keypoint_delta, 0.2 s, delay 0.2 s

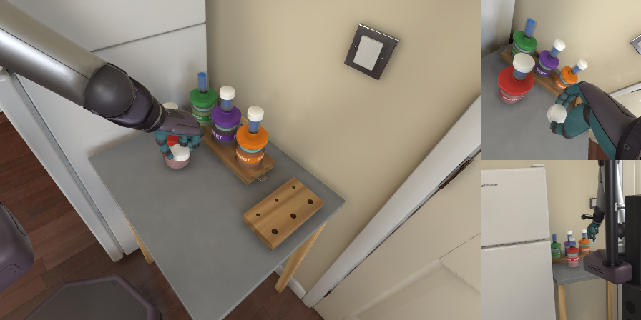R -105 445 426, 0 100 0, 77 0 64, 34, tips 15 19 125, 24 68 125, 6 69 125, -10 42 56, -22 42 51. Camera 630, 5 74 67, 100 -7 0

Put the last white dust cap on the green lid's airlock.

R508449602513501508488501491t501516497i499492498m500492497r500500500l501500501
